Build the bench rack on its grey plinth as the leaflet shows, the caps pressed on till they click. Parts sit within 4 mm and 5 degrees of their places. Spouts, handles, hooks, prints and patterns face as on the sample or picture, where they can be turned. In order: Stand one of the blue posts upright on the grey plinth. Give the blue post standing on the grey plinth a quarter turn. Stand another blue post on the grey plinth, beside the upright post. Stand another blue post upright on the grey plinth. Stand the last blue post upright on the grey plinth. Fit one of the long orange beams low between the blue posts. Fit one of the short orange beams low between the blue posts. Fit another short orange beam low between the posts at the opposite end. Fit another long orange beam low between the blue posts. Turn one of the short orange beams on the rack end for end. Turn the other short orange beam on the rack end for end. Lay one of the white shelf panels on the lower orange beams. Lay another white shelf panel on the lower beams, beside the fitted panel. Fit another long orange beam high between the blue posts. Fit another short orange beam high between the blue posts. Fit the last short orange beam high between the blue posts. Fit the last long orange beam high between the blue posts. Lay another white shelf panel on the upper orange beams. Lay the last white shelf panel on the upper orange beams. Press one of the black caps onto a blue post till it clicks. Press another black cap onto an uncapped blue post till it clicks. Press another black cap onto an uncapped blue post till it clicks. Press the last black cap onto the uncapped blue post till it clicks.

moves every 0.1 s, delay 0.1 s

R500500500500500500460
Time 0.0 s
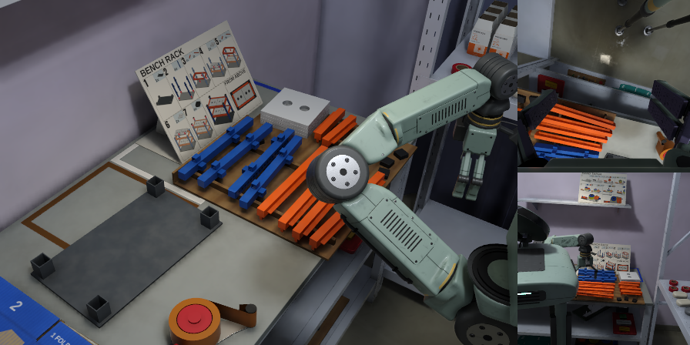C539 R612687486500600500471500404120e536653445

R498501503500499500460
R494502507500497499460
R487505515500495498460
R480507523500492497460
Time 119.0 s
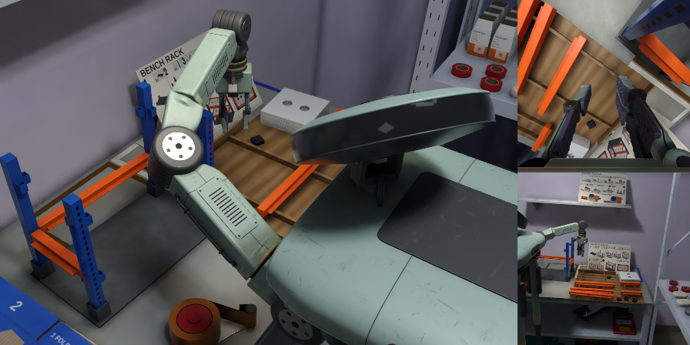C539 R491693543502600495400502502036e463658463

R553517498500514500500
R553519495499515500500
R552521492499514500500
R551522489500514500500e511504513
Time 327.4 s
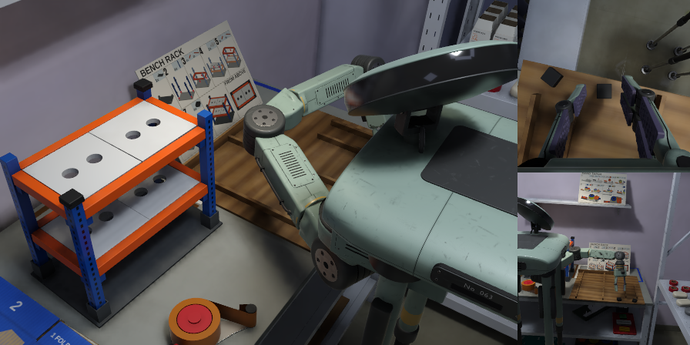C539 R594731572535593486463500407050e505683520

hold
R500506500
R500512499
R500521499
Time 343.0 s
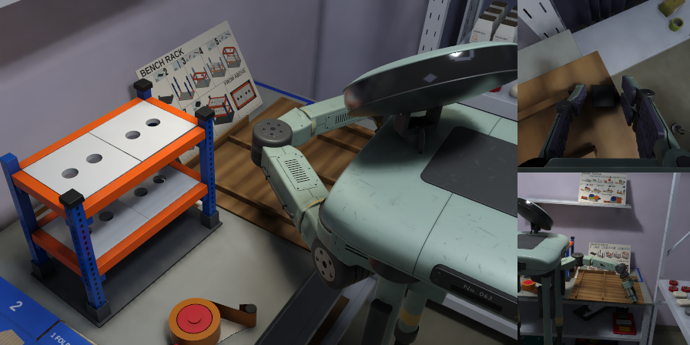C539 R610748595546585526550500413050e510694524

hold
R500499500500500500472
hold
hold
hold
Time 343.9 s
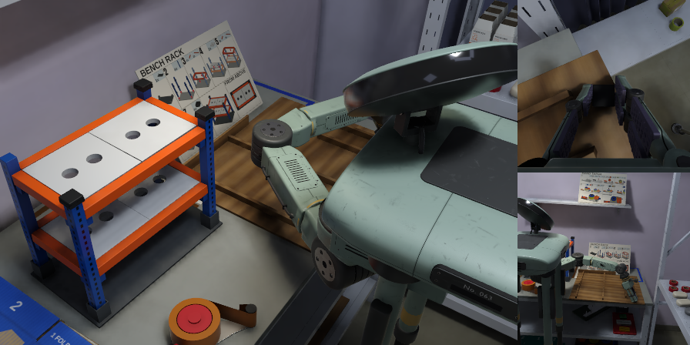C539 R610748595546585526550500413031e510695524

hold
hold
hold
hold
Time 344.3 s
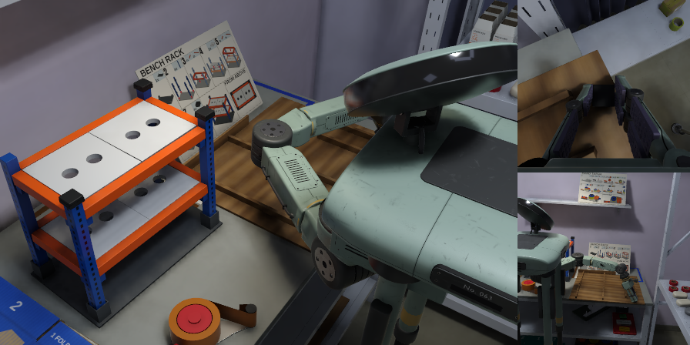C539 R610748595546585526550500413031e510695524

R500499500
R500495500
R500489500
R500481500
R500477500
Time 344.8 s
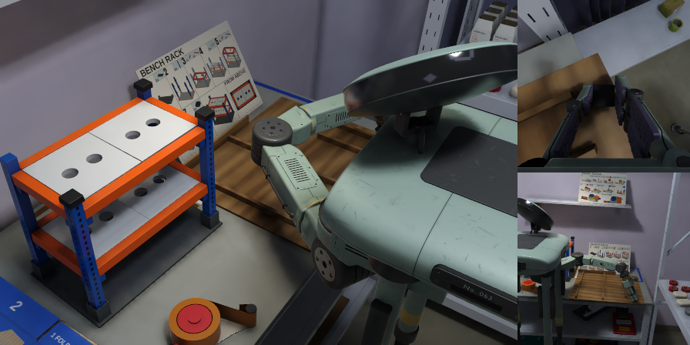C539 R610745595546585527550500413031e510693524

R500479500
R500486500
R500493500
hold
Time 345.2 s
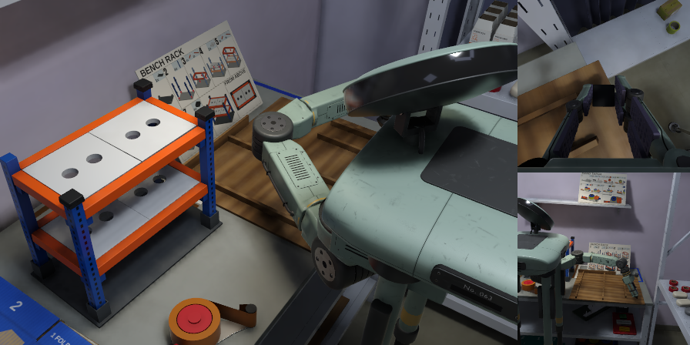C539 R610737595546585526550500413031e510689524

hold
hold
R496495499499499501500
R491489497498498502500
R484479495497496504500
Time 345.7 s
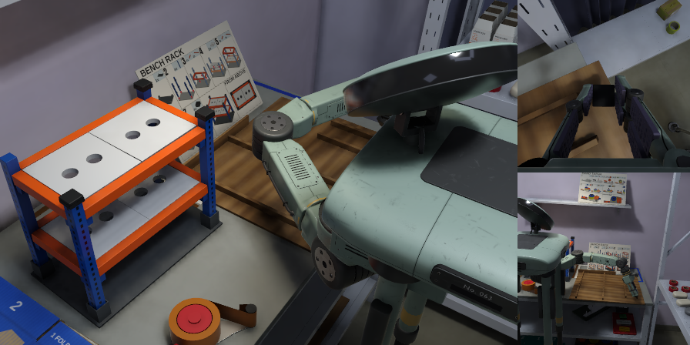C539 R610737595546585526550500414031e510688524

R478472493496493506500
R470462491495491508500
R464456489494489509500
R460452488493489509500
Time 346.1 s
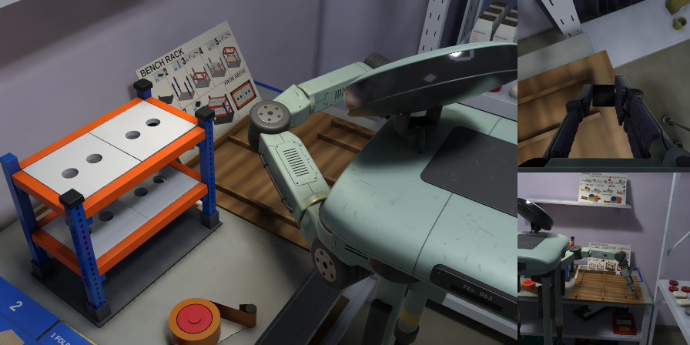C539 R601724592536590526559499419031e507678521

R457452487493488508500
R455453486493488506500e488481486
R453456485494489504500e485490487
R450461485495489502500e480489482
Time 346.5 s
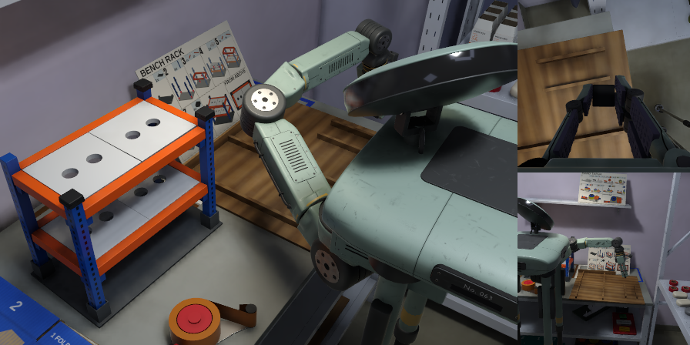C539 R583704586522595522572499430031e503665514

R449464484496489500500e477495482
R448467483497489499500e473501480
R445471483497488498500
R442473482498488497500
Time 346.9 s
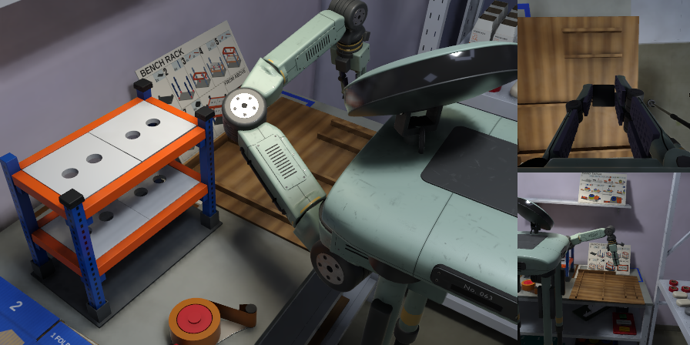C539 R561688579518596520582496443031e493663505

R442475481500489497500
R442478480501490497500
R441480480501489497500
R441483478501488497500
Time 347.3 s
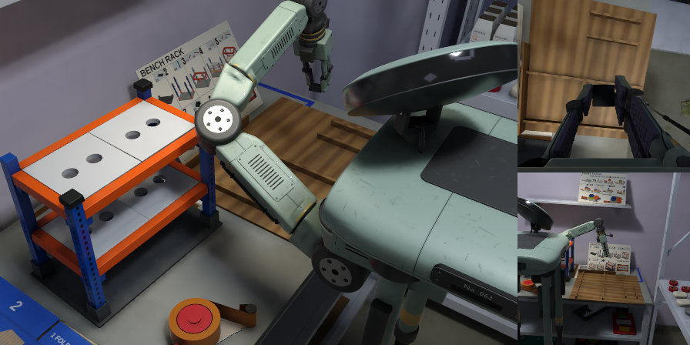C539 R539678572519595523589492456031e480662491

R441484477502488498500
R442486476502488498500e480499457
R442487474503488499500
R442488473503488500500
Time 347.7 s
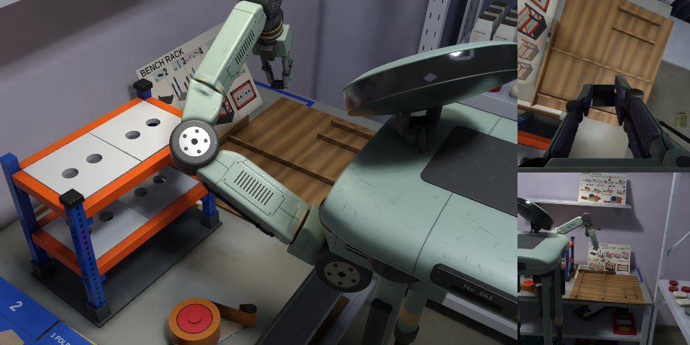C539 R511670561519594530596489474031e470662473

R442489472503487500500
R442490471503487500500
R444492470503487500500
R444493468503486501500
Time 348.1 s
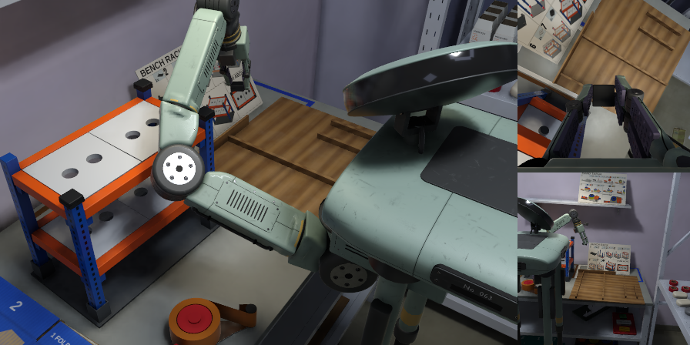C539 R489665550514592537599489490031e464663455

R444493467503486502500
R444493466503485502500e497506466
R446494466502486502500
R445495465502485502500
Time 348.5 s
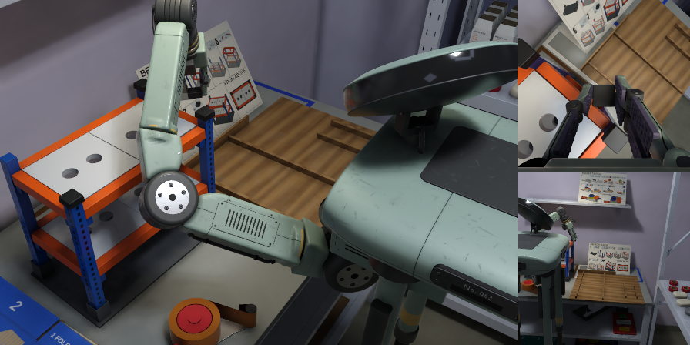C539 R462662534503590544599490512031e462665438

R447496465502485502500
R446497464502485503500
R447497464501485503500
R447498463500485503500
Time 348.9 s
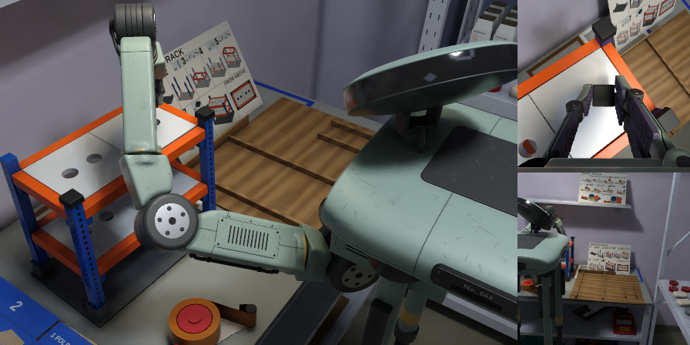C539 R438660518491588546594492533031e463666426

R447498463500485503500
R449499465501485503500
R450499465501485503500e503500490
R451500466500486503500e502500494
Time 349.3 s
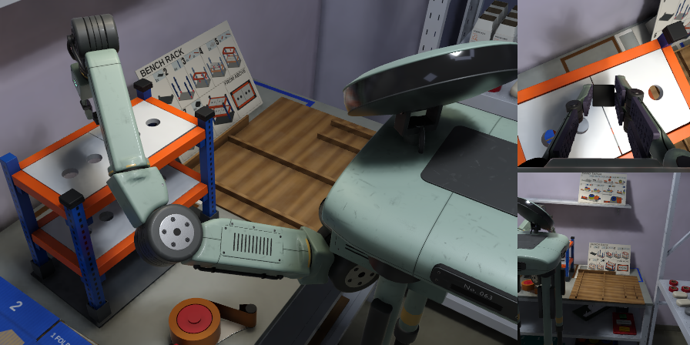C539 R416659502478587543585495553031e465665418

R453500468500487503500
R453500468500487503500
R455500468500487503500
R459500472500488503500
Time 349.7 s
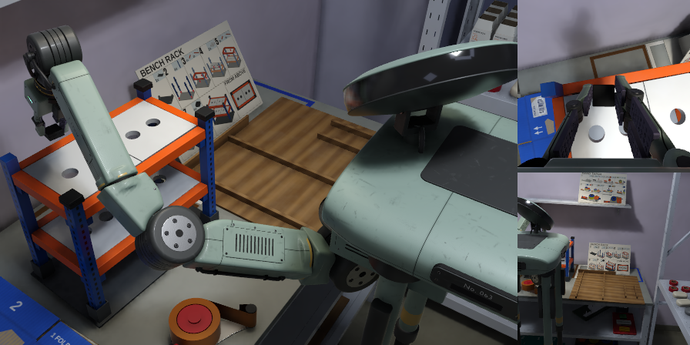C539 R395659487467586538573497569031e466664417

R467500478500490503500e498499508
R476500484500493502500e497501508
R484500491500496502500
R492500496
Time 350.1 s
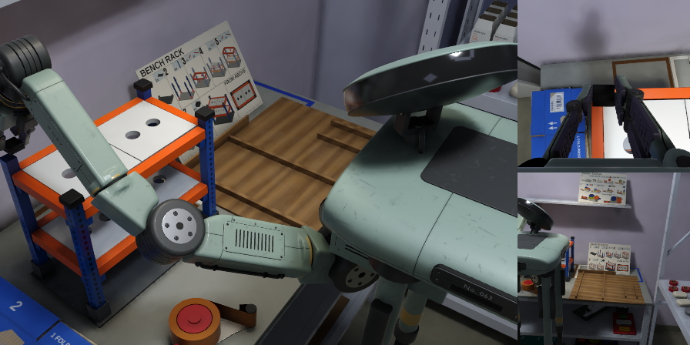C539 R380659477459585533562499579031e465663419

hold
R500500501
hold
hold
R500504500
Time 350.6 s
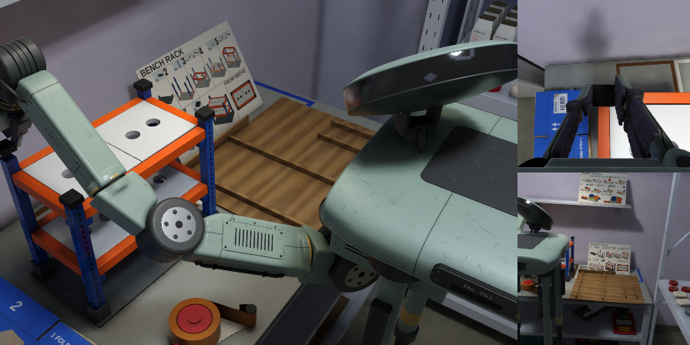C539 R378659476458585532561500580031e465663420

R500509500500499499500
R500511500
R500509500500500500500
R500508500
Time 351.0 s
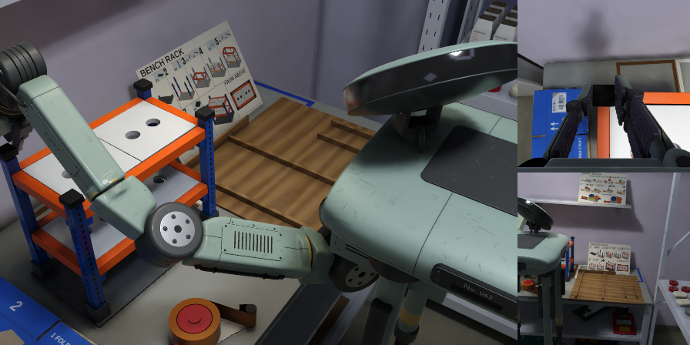C539 R378662476458585532560500580031e465665418

R500508501
R499508501
R499508501
R498509501
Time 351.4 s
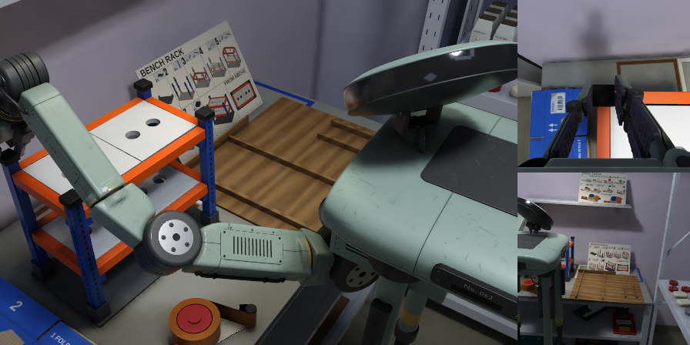C539 R378665476458585532560500580031e465668416

R497511502
hold
R497512501
hold
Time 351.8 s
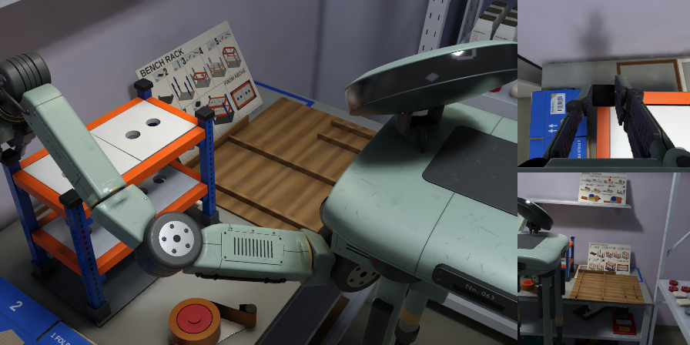C539 R379665476457584532560500580031e464668416

hold
R498509501
R498506501
R499502501500500500500
R500500501
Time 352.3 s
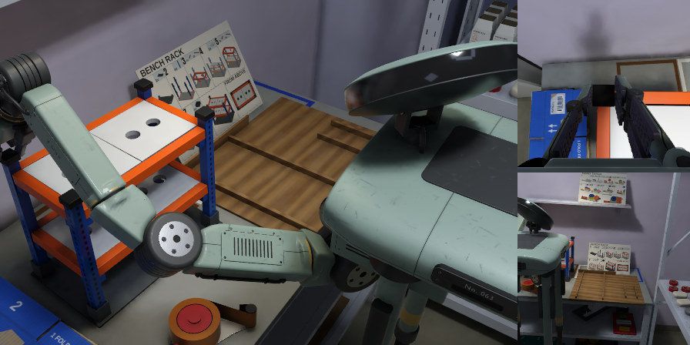C539 R378665476457584532560500580031e465668416

R500499501
hold
hold
hold
R501499500500500500519
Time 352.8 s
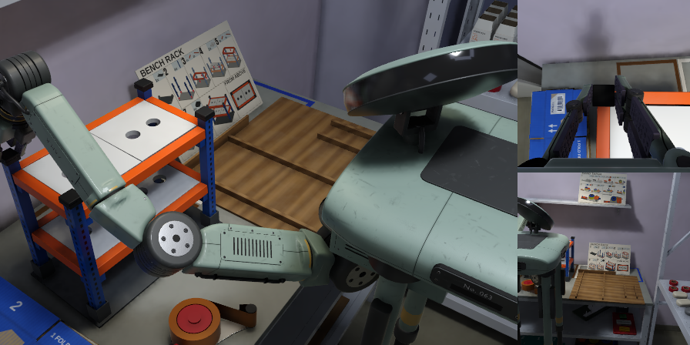C539 R378665476457584532560500580031e465668416

hold
hold
hold
hold
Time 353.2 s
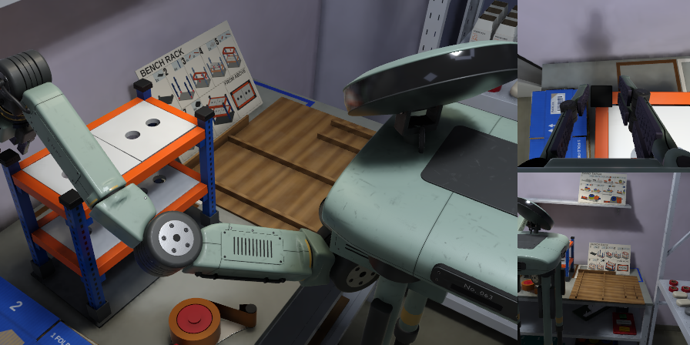C539 R379665476457584532560500580046e465667416

hold
R500498500
R500493500
R504487498500500500530
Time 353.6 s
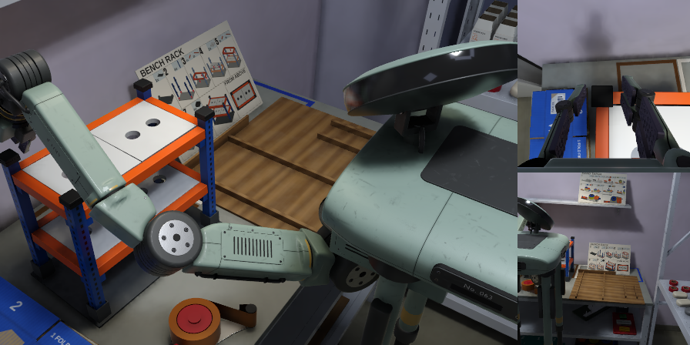C539 R379664476457584532560500580050e465667416

R511482493
R519482486
R527484481
R530487480
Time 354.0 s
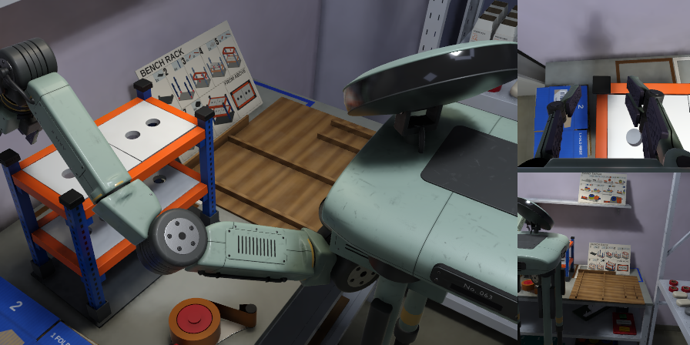C539 R385657472457584532560500580068e467664414

R528489481
R523491484
R516494489
R509497495
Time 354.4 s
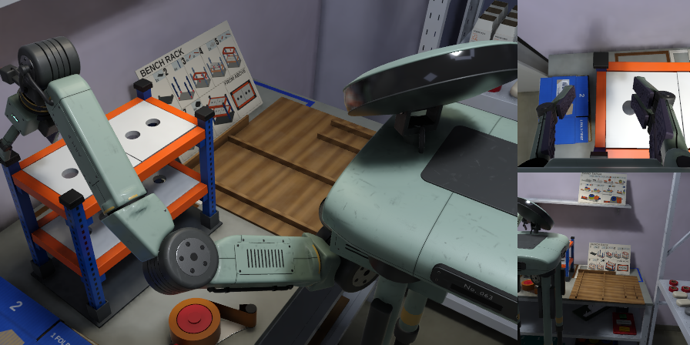C539 R396652465456584532560501580080e472664403

hold
R501500499
hold
hold
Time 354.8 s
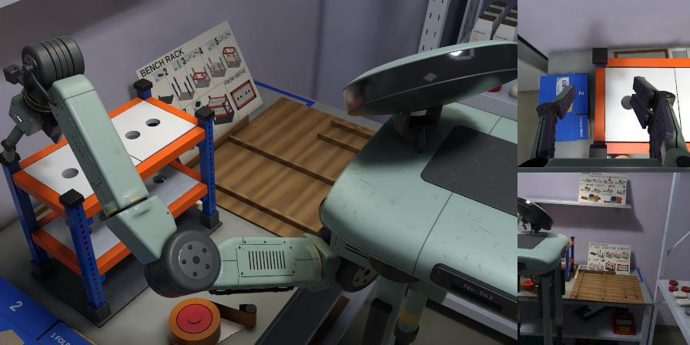C539 R397652464457584532560500580080e472663402

hold
hold
hold
hold
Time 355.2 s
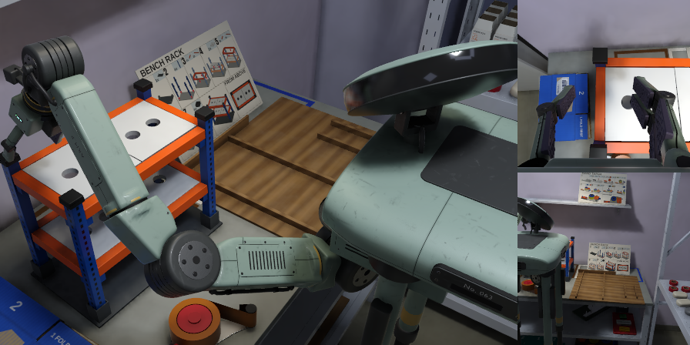C539 R397652464457584532560500580080e472663402

hold
hold
hold
hold
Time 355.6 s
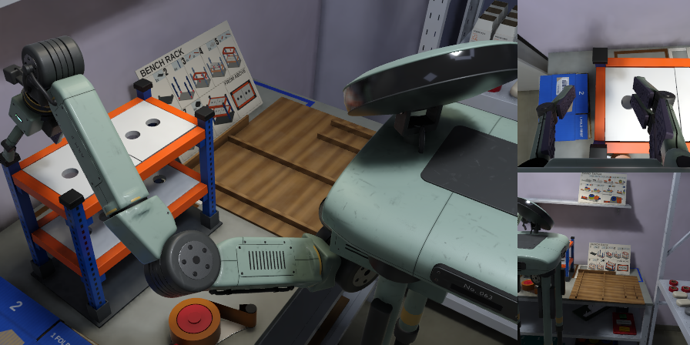C539 R397652464457584532560500580080e472663402

done
